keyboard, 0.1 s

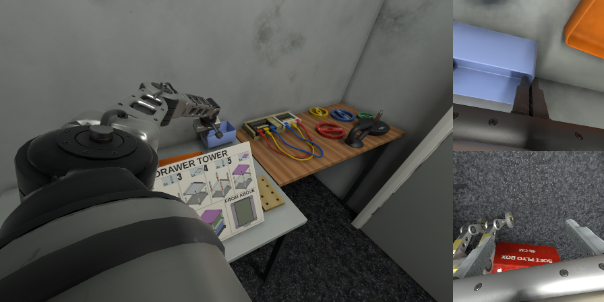R 495 168 -354, 0 100 0, 56 0 -83, 110. L -105 501 719, -21 88 43, -90 0 -44, 2. Base. Head 56 40. Camera 590, 0 64 77, 100 0 0

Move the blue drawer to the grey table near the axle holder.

L> r3 x2
